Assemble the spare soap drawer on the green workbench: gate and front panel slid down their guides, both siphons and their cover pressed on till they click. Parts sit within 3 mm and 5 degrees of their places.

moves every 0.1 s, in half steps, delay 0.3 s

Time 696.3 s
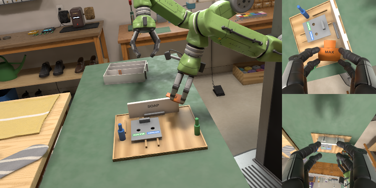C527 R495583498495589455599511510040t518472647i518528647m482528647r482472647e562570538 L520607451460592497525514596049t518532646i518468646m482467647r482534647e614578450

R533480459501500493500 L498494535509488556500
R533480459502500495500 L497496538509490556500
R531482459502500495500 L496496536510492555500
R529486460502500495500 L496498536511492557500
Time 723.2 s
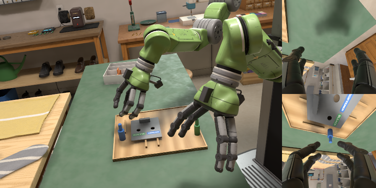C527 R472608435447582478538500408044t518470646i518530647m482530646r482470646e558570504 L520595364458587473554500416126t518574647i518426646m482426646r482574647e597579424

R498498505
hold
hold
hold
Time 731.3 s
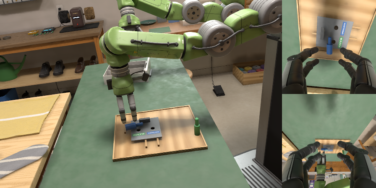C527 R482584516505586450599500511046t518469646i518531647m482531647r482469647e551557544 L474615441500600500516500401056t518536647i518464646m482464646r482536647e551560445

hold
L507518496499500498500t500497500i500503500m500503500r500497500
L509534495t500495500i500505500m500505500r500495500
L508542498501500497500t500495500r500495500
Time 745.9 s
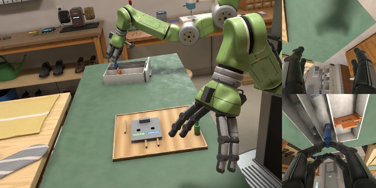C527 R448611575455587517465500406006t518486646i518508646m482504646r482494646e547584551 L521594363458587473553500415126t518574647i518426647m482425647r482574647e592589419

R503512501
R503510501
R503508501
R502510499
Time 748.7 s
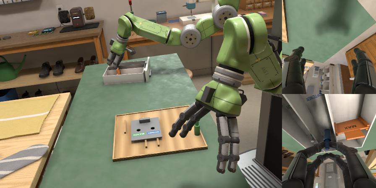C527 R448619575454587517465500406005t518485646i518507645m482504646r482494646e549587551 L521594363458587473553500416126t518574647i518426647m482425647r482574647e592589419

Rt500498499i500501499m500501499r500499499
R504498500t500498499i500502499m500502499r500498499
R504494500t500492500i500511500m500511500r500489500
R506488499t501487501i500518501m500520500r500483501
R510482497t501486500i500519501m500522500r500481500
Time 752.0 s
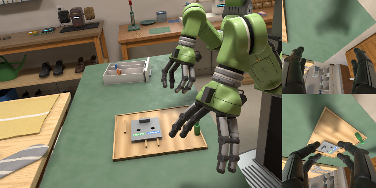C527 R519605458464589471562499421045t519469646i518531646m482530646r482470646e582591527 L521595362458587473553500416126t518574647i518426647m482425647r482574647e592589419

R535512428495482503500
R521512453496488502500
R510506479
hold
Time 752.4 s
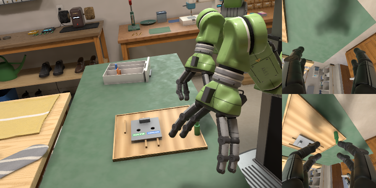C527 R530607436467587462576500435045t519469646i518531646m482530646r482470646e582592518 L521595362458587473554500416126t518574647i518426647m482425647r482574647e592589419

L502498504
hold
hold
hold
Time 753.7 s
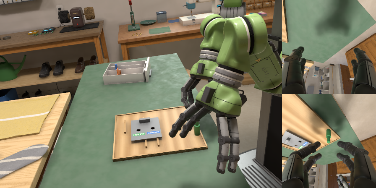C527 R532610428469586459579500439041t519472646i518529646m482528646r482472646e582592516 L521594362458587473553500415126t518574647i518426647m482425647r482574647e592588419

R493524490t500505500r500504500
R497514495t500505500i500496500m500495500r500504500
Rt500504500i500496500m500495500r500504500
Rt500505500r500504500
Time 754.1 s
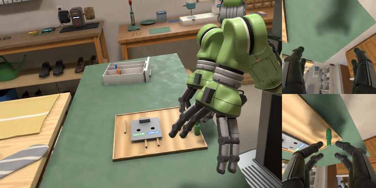C527 R529616425469586459580500439030t519478646i518525646m482522646r482476646e580592515 L521595362458587473553500415126t518574647i518426647m482425647r482574647e592588419

Rt500504500i500496500m500495500r500504500
Rt500504500i500496500m500495500r500504500
Rt500504500m500495500r500504500
Rt500504500i500496500m500495500r500504500
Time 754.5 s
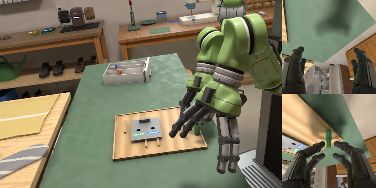C527 R528618424469585459580500439020t519484646i518521646m482517646r482481646e580593514 L521595362458587473553500415126t518574647i518426647m482425647r482574647e592588419

Rt500504500m500495500r500504500
Rt500504500i500496500m500495500r500504500
Rt500500501i500499500m500495500r500504500
Rt500499500i500501500m500495500r500504500
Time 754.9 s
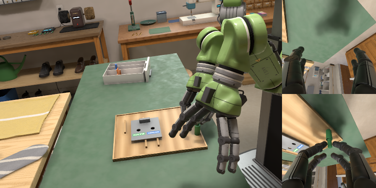C527 R528618424469585459580500439011t519489646i518516646m482512647r482485646e580593514 L521595362458587473553500415126t518574647i518426647m482425647r482574647e592588419

Rm500496500r500504500
Rr500504500
Rr500504500
Rr500505500
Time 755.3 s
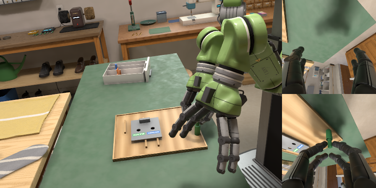C527 R528618424469585459580500439011t519489647i518516646m482506647r482490646e580593514 L521595362458587473553500415126t518574647i518426647m482425647r482574647e592588419

Rt500505498i500494498m500492496r500506497
Rt500503500i500498500m500498499r500503499
Rr500503499
Rt500506497i500490496m500488494r500512495
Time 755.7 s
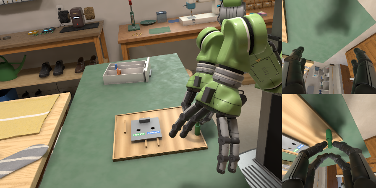C527 R528618424469585459580500439012t519489647i518517646m482506647r482492647e580593514 L521595362458587473553500415126t518574647i518426647m482425647r482574647e592588419

Rt500514492i500478490m500477487r500523488
Rt500519489i500471485m500470481r500529482
Rt500518490i500473486m500471482
hold
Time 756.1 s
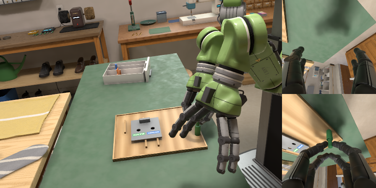C527 R528618424469585459580500439008t519491646i518515646m482505647r482493647e580593514 L521595362458587473553500415126t518574647i518426647m482425647r482574647e592588419

R498496505500502500500
R492480520501506497500
R484466540502512495500
R470466569503520492500
R458474593504528491500
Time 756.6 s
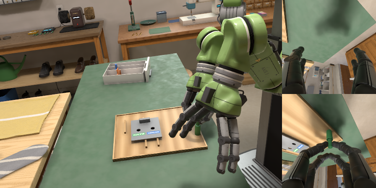C527 R528618424468586459579500439006t519492645i518514645m482504646r482494646e580593514 L521595362458587473553500415126t518574647i518426647m482425647r482574647e592588419

R452482608503534489500
R450484613505536488500
R450486613506536490500
R450488613507538492500
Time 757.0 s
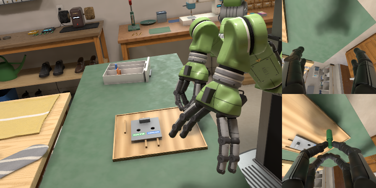C527 R522612437468588464570497429006t519492645i518514645m482504646r482494646e579591518 L521595362458587473553500415126t518574647i518426647m482425647r482574647e592588419

R450488613505538493500
R450488613505538493500
R450488613506538495500
R448488614506538495500
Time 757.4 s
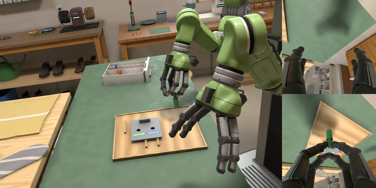C527 R512609461467591475549495413006t519492645i518514645m482504646r482494646e578591525 L521595362458587473553500415126t518574647i518426647m482425647r482574647e592588419

R448488614505538497500
R450488613505538497500
R451488615505538497500
R451488615506538499500
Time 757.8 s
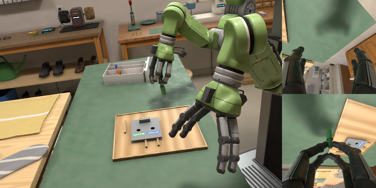C527 R502607481466593485528495404006t519492645i518514645m482504646r482494646e576589530 L521595362458587473553500415126t518574647i518426647m482425647r482574647e592588419

R448488614505538502500e473486514
R448488614505538502500e471486517
R450488613505538502500e464486518
R451488615506538504500e462490517
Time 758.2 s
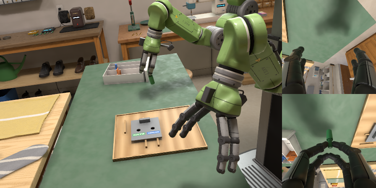C527 R490604508466594499498498400006t519492645i518514645m482504646r482494646e572587534 L521595363458587473553500415126t518574647i518426647m482425647r482574647e592588419

R450488613505538506500e458492519
R452486612505538506500e457490522
R452486612505538506500e456488523
R450488613505536509500
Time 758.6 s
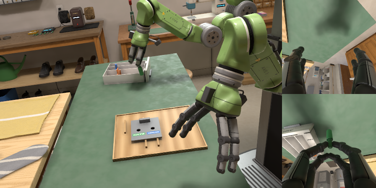C527 R479602532466593511471500404006t519492645i518514645m482504646r482494646e565584537 L521595363458587473553500415126t518574647i518426647m482425647r482574647e593588419

R450488613505536511500
R451486615505536511500
R452488612505536511500
R454492607505534511500
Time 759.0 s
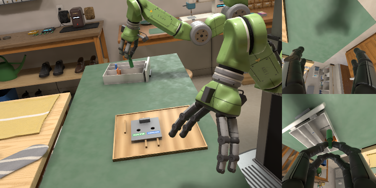C527 R469599555467592522447501415006t519492645i518514645m482504646r482494646e556582542 L521595363458587473553500415126t518574647i518426647m482425647r482574647e592588419

R459506595505530511500
R466520583505526511500
R478536554505516509500
R490542525503508505500
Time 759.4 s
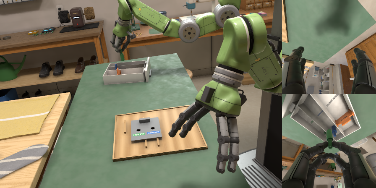C527 R458598579468589533427499432006t519492645i518514645m482504646r482494646e546579549 L521595363458587473553500415126t518574647i518426647m482425647r482574647e592588419

R499528507
hold
hold
hold
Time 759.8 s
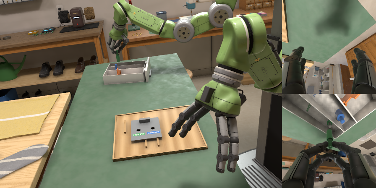C527 R453604591469587539419497442006t519492645i518514645m482504646r482494646e542580553 L521594363458587473553500415126t518574647i518426647m482425647r482574647e592588419

hold
hold
R504498498
R504498498
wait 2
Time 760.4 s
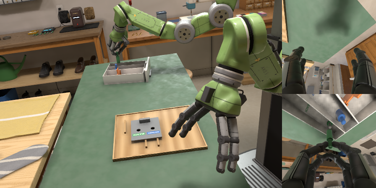C527 R453606591468586540418497442006t519492645i518514645m482504646r482494646e543581553 L521595363458587473553500415126t518574647i518426647m482425647r482574647e592588419

R500500500
R499504498500498500500
R498508496502496499500
R498510496503494501500
R499510498
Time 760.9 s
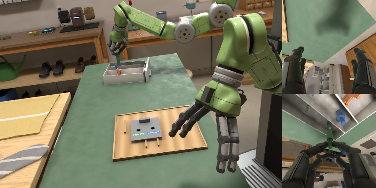C527 R452606591468586540418497442006t519492645i518514645m482504646r482494646e543581553 L521595363458587473553500415126t518574647i518426647m482425647r482574647e592588419

R500510500500498500500
R501510502
R503510501
R502510499
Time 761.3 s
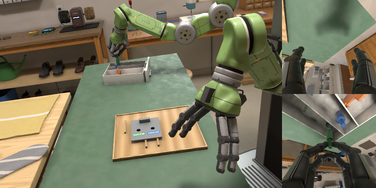C527 R452608590467586540420497440006t519492645i518514645m482504646r482494646e543582552 L521595363458587473553500415126t518574647i518426647m482425647r482574647e592588419

R502508499
R502510499
R504510500
R503510501
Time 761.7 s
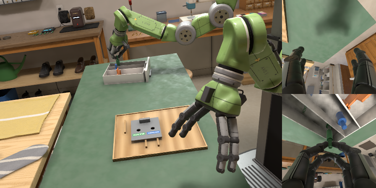C527 R452611590467586540420498440006t519492645i518514645m482504646r482494646e544583552 L521595363458587473553500415126t518574647i518426647m482425647r482574647e592588419

R503510501
R502510499
R502510499
R502510499
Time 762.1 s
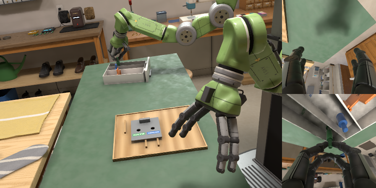C527 R452613590467586540420498440006t519492645i518514645m482504646r482494646e544584552 L521595363458587473553500415126t518574647i518426647m482425647r482574647e592588419

R503510501
R503510501
R503510501
R502510499
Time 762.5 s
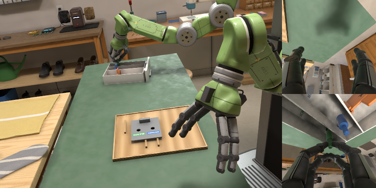C527 R452615590467586540420498440006t519492645i518514645m482504646r482494646e545584552 L521595363458587473553500415126t518574647i518426647m482425647r482574647e592588419

R502510499
R502510499
R504514500
R504518500
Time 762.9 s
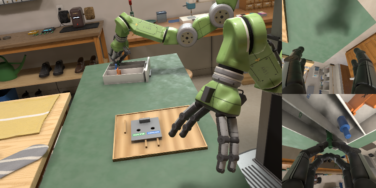C527 R451618590467586540420498440006t519492645i518514645m482504646r482494646e545585552 L521594363458587473553500415126t518574647i518426647m482425647r482574647e592588419

R503522501
R503526501t500516492
R503530501
R504534500
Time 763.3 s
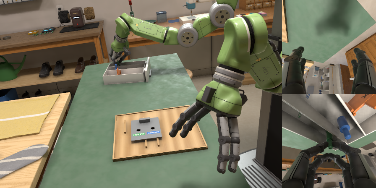C527 R452618590466585540420497440005t518493645i518514645m482504646r482494646e545586552 L521595363458587473553500415126t518574647i518426647m482425647r482574647e592588419

R504538500t501517491i500474488
R503538501
R499502503500500500500
R501502502499500498500
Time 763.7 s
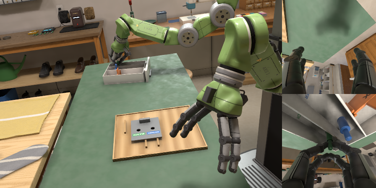C527 R452620590466585540420497440005t517493645i518514645m482504646r482494646e545586552 L521595362458587473553500415126t518574647i518426647m482425647r482574647e592588419

hold
hold
hold
hold
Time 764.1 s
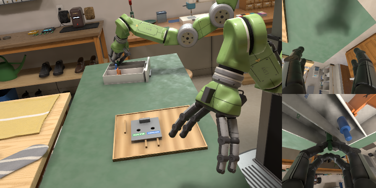C527 R451620591467586539420497439005t518492645i518513645m482504646r482494646e545586552 L521595363458587473553500415126t518574647i518426647m482425647r482574647e592588419

R506504499501500497500t500515493i500479491m500477487r500523487
Rt500506498i500492497m500491496r500509496
Rt500499500i500499500m500501500r500499500
Rt500499500i500501500r500499500
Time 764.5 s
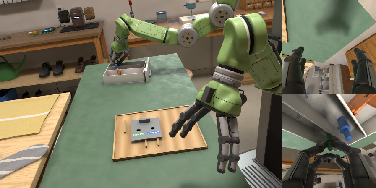C527 R451619590467586540420497439006t518492645i518514645m482504646r482494646e545586552 L521594363458587473553500415126t518574647i518426647m482425647r482574647e592588419

R504502498t500498500i500501500m500501500r500499500
R504498498t500498500i500502500m500502500r500498500
R505492497t500495500i500505500m500505500r500495500
R507486496t500489500i500512500m500515499r500487499
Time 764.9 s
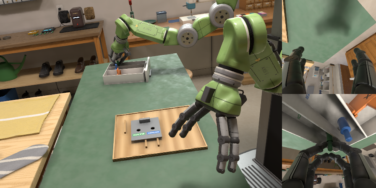C527 R452620590467586540420498439009t518490646i518515646m482506647r482492647e546586552 L521595363458587473553500416126t518574647i518426647m482425647r482574647e592588419

R511478490t500484501i500516501m500520500r500482500
R512470485t500485500i500516501m500520500r500482500
R519458475i500509500
R524448463499498498500i500503500
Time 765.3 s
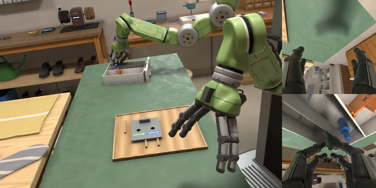C527 R452619590468586540420498439020t518484646i518520646m482511647r482487647e546586551 L521594363458587473553500415126t518574647i518426647m482425647r482574647e592588419

R529448447499494494500i500499500
R530454431498492492500i500497500
R529468413498488487500
R528484398497484486500
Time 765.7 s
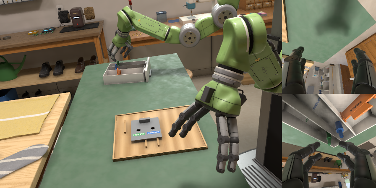C527 R456609583467586539421498438049t518470646i518534646m482530647r482470647e548585549 L521595363458587473553500415126t518574647i518426647m482425647r482574647e592588419

R528498389496480484500
R527506383495478482500
R526510383494478480500
R526512383494478480500
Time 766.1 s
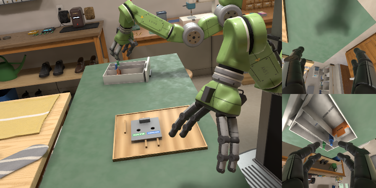C527 R462604564471589535428503431046t518470646i518532646m482531647r482469647e549583543 L521595363458587473553500416126t518574647i518426647m482425647r482574647e592588419

R526510383494476483500
R527510383494476483500
R527510383492476484500
R526508383493476486500
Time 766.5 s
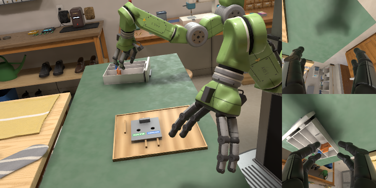C527 R468606539477593528441510420046t518470646i518532646m482531647r482469647e551581535 L521595363458587473553500416126t518574647i518426647m482425647r482574647e592588419

R525510386493476486500
R527510385491476487500
R527510385491476487500e491482455
R527508385491476487500e488480455
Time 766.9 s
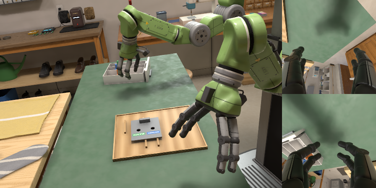C527 R473608514483596521457512410046t518470646i518532646m482531647r482469647e551578527 L521595363458587473554500416126t518574647i518426647m482425647r482574647e592588419

R526508383489476488500e487482453
R527510385489476488500
R525508386488476490500
R526508388488476490500
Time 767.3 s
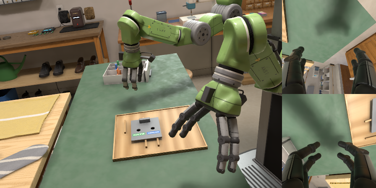C527 R479611489490599513475510404046t518470646i518532646m482531647r482469647e549574518 L521595363458587473554500416126t518574647i518426647m482425647r482574647e593588419

R526510392488476490500
R521512401489478492500
R518514426490484494500
R512518449492488497500
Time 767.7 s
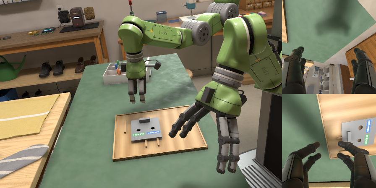C527 R484613464497600506493506400046t518470646i518532646m482531647r482469647e546571507 L521595362458587473554500416126t518574647i518426647m482425647r482574647e592588419

R506512477 L502498504
hold
hold
hold
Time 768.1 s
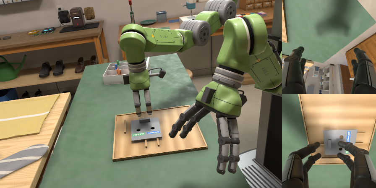C527 R488617449501600501504501400046t518470646i518532646m482531647r482469647e544568499 L521595362458587473553500416126t518574647i518426647m482425647r482574647e592588419

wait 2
R502500504
hold
R500498504
R500498504
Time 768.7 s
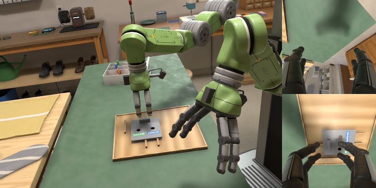C527 R487617448500600500504500400046t518470646i518532646m482531647r482469647e544569499 L521595362458587473553500415126t518574647i518426647m482425647r482574647e593588419

hold
hold
R499514503t500504500i500495500m500495500r500505500
R499528503
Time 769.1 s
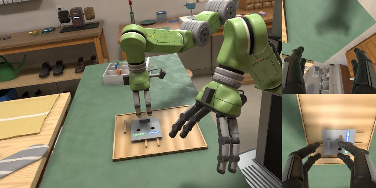C527 R487617449500600500504500400046t518470646i518532646m482531647r482469647e544569499 L521595362458587473553500415126t518574647i518426647m482425647r482574647e593588419

R499534503t500504500m500495500r500505500
R499532503t500504500i500496500m500495500r500505500
R500530504t500504500i500496500m500495500r500505500
R502526504t500504500i500496500m500495500r500505500
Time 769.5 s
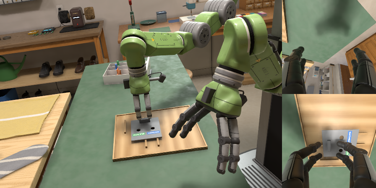C527 R487621449501600500504500400039t518473646i518528646m482527647r482473647e544570499 L521595362458587473553500415126t518574647i518426647m482425647r482574647e593588419

R502514504t500504500i500496500m500495500r500505500
Rt500504500i500496500m500495500r500505500
Rt500504500i500496500m500495500r500505500
Rt500504500i500496500m500495500r500505500
